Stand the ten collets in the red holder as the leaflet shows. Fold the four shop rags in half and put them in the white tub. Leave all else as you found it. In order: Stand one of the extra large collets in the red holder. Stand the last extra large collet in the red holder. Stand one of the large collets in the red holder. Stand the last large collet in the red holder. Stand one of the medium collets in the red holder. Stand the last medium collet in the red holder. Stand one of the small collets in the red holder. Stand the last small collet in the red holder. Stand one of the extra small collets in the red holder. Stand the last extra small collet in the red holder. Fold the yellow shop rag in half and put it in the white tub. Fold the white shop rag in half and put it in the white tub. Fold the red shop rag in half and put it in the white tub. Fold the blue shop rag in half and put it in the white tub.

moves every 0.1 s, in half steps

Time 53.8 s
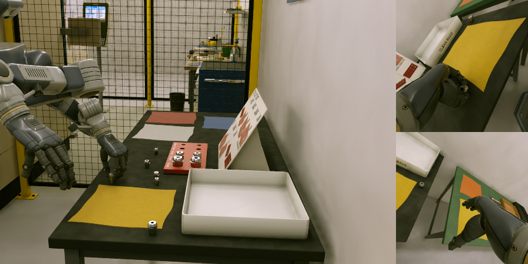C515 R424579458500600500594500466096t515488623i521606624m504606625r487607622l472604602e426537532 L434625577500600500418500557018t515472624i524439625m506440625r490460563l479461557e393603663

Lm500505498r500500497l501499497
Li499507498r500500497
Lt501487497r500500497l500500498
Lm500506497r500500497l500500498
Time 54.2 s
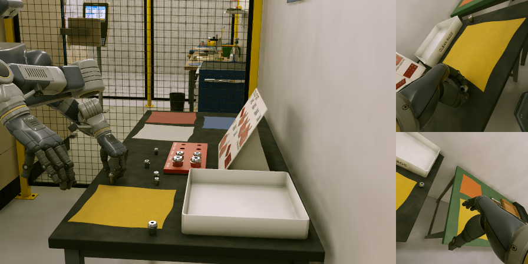C515 R424579458500600500594500466096t515488623i521606624m504606625r487607622l472604602e426537532 L434625577500600500418500557018t515472624i524439625m506440625r490460560l479461555e393603663

L498496499t501486496l500500498
L498482499r500499498l500499498e518488501
L498464499r500499498l500499498
L501444502t502486496i498508498m499507497
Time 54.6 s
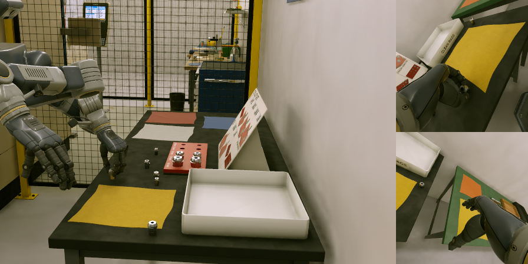C515 R424579458500600500594500466096t515488623i521606624m504606625r487607622l472604602e426538532 L434620577500600500418500557018t515472624i524439625m507439625r490459557l479460552e397601663

L504434509t502485496r499499499l500499499
L517450530500498500500t502483495i498509497m499508497
L530472550m500508497r499498499l500499499
L537488562500498500500
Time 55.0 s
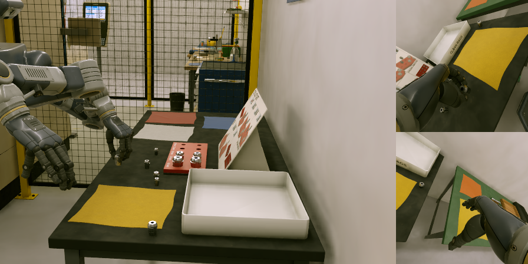C515 R424579458500600500594500466096t515488623i521606624m504606625r487607622l472604602e426537532 L439611585500600500417500556017t515472624i524439625m506440625r490458556l478458551e399597665

L538496566e454492531
L538498566500498500500
L538498565
L536500564502498501500
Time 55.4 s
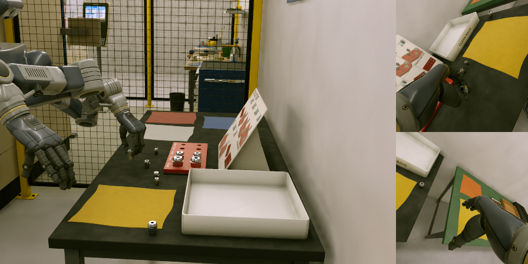C515 R424579458500600500594500466096t515488623i521606624m504606625r487607622l472604602e426537532 L448610599500600500417500555017t515472624i524439625m506440625r490457556l478458551e389596671

L538500565
L538498565500496500500
L536498564e480490513
L536498564
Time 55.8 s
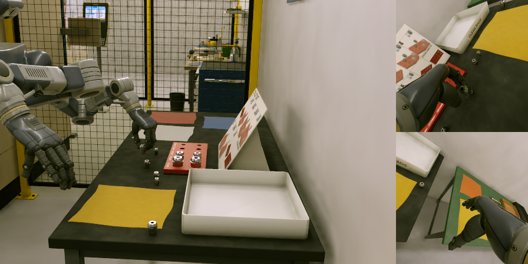C515 R424579458500600500594500466096t515488623i521606624m504606625r487607622l472604602e426537532 L456611614499600500416500554017t515472624i524439625m506440625r490457556l478458551e384594674

L538498565501498498500
L538498565
L538498565500498500500
L539498563500498500500
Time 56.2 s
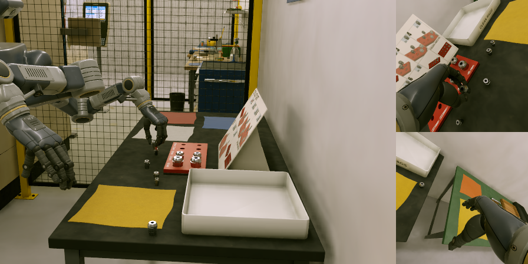C515 R424579458500600500594500466096t515488623i521606624m504606625r487607622l472604602e426537532 L465611628499600500415500552017t515472624i524439625m506440625r490457556l478458551e382593675

L542500557502498499500e512482508
L551498549502496499500e524478504
L557498541e538478498
L564498532e545478494
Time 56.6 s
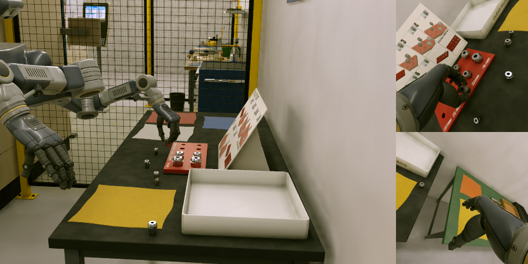C515 R424579458500600500594500466096t515488623i521606624m504606625r487607622l472604602e426537532 L478611639499600500414499551017t515472624i524439625m506440625r490457556l478458551e387589676

L565500528500498500500e548478491
L556512522e539486488
L541524518501498498500
L521530508
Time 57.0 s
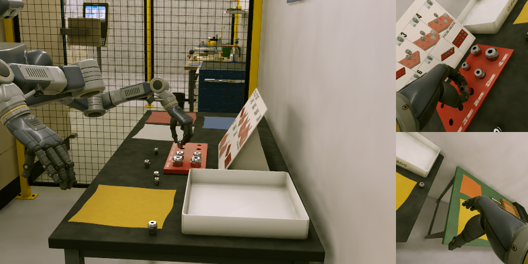C515 R424579458500600500594500466096t515488623i521606624m504606625r487607622l472604602e426537532 L489615644499600500413499550017t515472624i524439625m506440625r490457556l478458551e395586674

L504526501501498498500
L498514499
L496504499
hold
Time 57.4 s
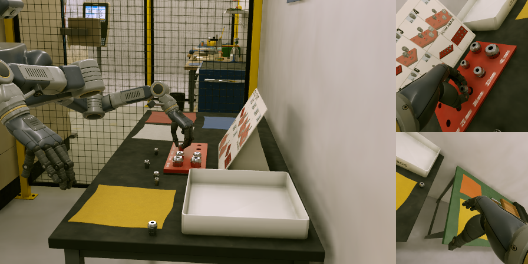C515 R424579458500600500594500466096t515488623i521606624m504606625r487607622l472604602e426537532 L489618644500600500413500549017t515472624i524439625m506440625r490457556l478458551e395588673

hold
hold
hold
L499496498
hold
L497496497
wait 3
L499498498
L499500498
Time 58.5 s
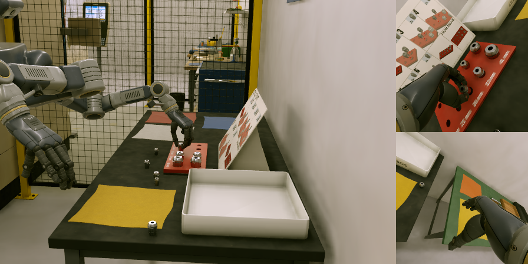C515 R424579458500600500594500466096t515488623i521606624m504606625r487607622l472604602e426537532 L489618644500600500413500549017t515472624i524439625m506440625r490457556l478458551e395588673

L499504498
L499508498
L499508498
L499508498
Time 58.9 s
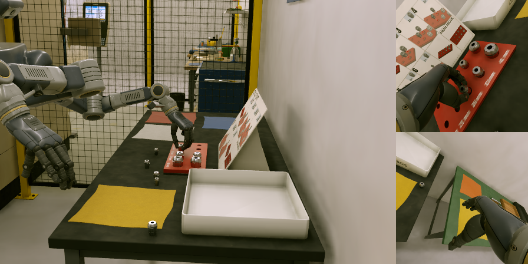C515 R424579458500600500594500466096t515488623i521606624m504606625r487607622l472604602e426537532 L489620644500600500413500549017t515472624i524439625m506440625r490457556l478458551e395589672

L498508499
L498508499
L498508499
L499506498
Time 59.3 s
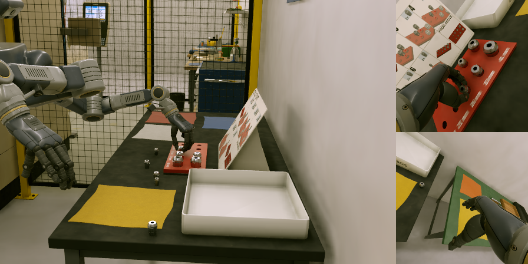C515 R424579458500600500594500466096t515488623i521606624m504606625r487607622l472604602e426537532 L489622644500600500413500549017t515472624i524439625m506440625r490457556l478458551e394590672

L499504498
L498502499
L496500499
hold
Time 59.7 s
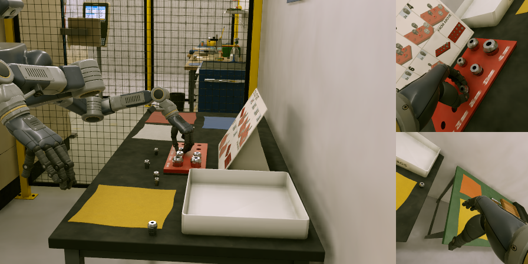C515 R424579458500600500594500466096t515488623i521606624m504606625r487607622l472604602e426537532 L490623644500600500413500549017t515472624i524439625m506440625r490457556l478458551e394591671

L499498498
hold
hold
Lt501491498i499505499m500504499
Lt500499500i500500501m500501500
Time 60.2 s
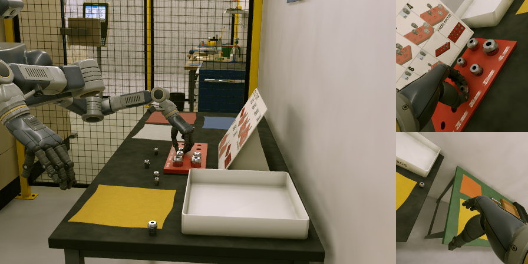C515 R424579458500600500594500466096t515488623i521606624m504606625r487607622l472604602e426537532 L490623644500600500413500549017t515472624i524439626m506440625r490457556l478458551e394591671

Lt500502500i500499500m500499500
Lt500503500i500498499m500497499
Lt500503499i500496499m500496499
Lt500507500i500489500m500489500r500501502l500501501
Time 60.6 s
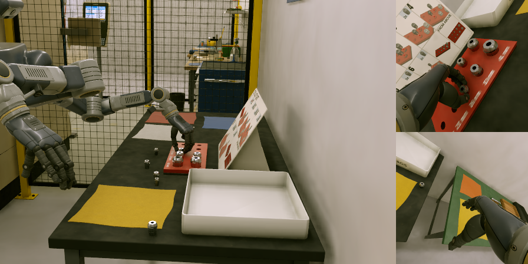C515 R424579458500600500594500466096t515488623i521606624m504606625r487607622l472604602e426537532 L490623644500600500413500549024t515475624i524436625m506437625r490457556l478458551e394591671

Lt500505500r501503503l501503503
Li500494500r500502506l501502505
Lr500501504
Lr500500503l500500502
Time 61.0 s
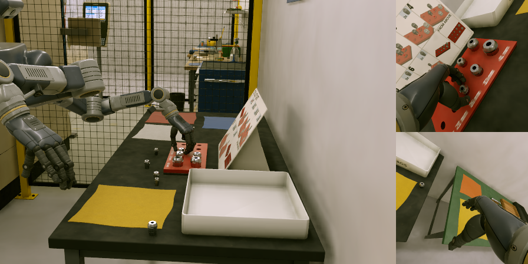C515 R424579458500600500594500466096t515488623i521606624m504606625r487607622l472604602e426537532 L490623644500600500413500549037t515480624i524427626m506427626r490460561l479461555e394591671

Lr500500502l500499503
Lr500500502
Lr500500502
Lr500500502l500500501
Lr500500502
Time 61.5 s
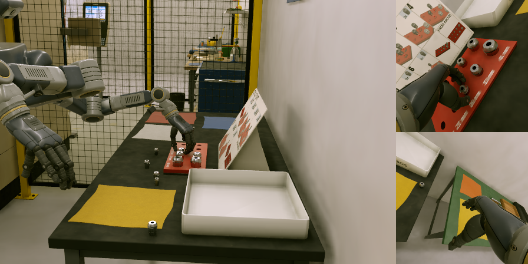C515 R424579458500600500594500466096t515488623i521606624m504606625r487607622l472604602e426537532 L490623644500600500413500549038t515480624i524427626m506427626r490460564l478460558e394591671

L496490499t500502501i500497500m500498500r500500502l500501501
L496472499
L497452495t500501500
L497434487l501500501e518464511
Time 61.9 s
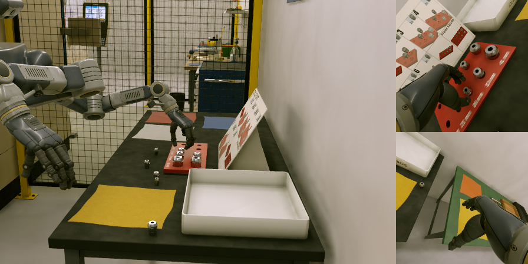C515 R424579458500600500594500466096t515488623i521606624m504606625r487607622l472604602e426537532 L489616643500600500413500549042t515481625i524425626m506425626r490460566l478461559e395588672

L497440466500502500500e519466507
L494466440
L490488423500504500500
L490496416500506500500
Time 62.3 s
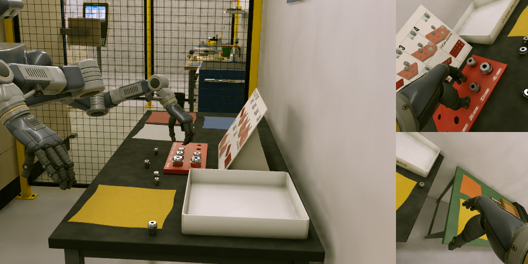C515 R424579458500600500594500466096t515488623i521606624m504606625r487607622l472604602e426537532 L488609630500600500414500552042t515481624i524425626m506425626r490460566l479461560e399585672

L491498419500508500500e525498484
L489500418500508500500e527496485
L489500418500506500500e531498479
L490498416500506500500e531498477
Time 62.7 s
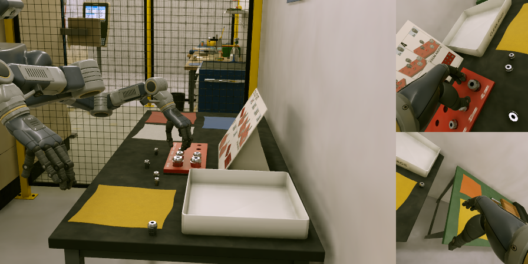C515 R424579458500600500594500466096t515488623i521606624m504606625r487607622l472604602e426537532 L487609612500600500417500556042t515481624i524425626m506425626r490460566l479461560e404584669

L490498416500508500500
L491498419500508500500
L491498419500506500500
L491498419500506500500
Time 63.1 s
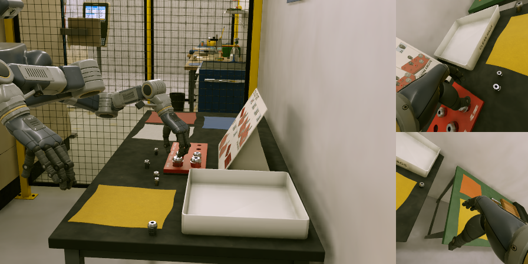C515 R424579458500600500594500466096t515488623i521606624m504606625r487607622l472604602e426537532 L485609594499600500420499560042t515481624i524425626m506425626r490460566l479461560e412584662

L489500418500506500500e536492466
L489500420501506498500e534490466
L489498418499508498500e533492462
L491498419498508499500e535492456
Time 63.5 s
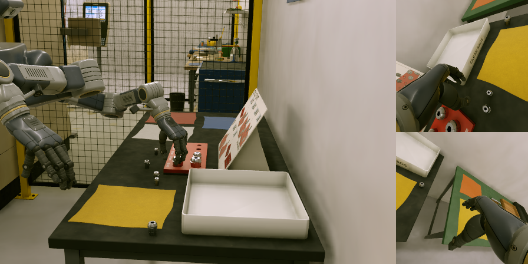C515 R424579458500600500594500466096t515488623i521606624m504606625r487607622l472604602e426537532 L483609576500600500424500565042t515481624i524425626m506425626r490460566l479461560e420582655

L491500419500506500500e536492452
L489500418500506500500e535492449
L489498420500506500500e531492448
L491498421500508500500e530490444
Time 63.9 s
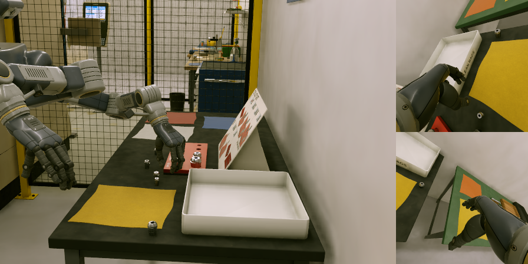C515 R424579458500600500594500466096t515488623i521606624m504606625r487607622l472604602e426537532 L482610560499600501426499568042t515481624i524425626m506425626r490460566l479461560e427580644

L491498419498508499500e528488443
L489498418499506498500
L489498420501506498500
L491500421500506500500
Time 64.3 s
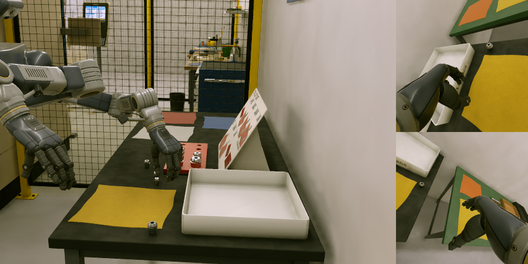C515 R424579458500600500594500466096t515488623i521606624m504606625r487607622l472604602e426537532 L480610540499600501431499572042t515481624i524425626m506425626r490460566l479461560e433578631

L491498421498506499500
L491498421498508499500
L491498421501508498500e510484432
L489500418501506498500e507480431
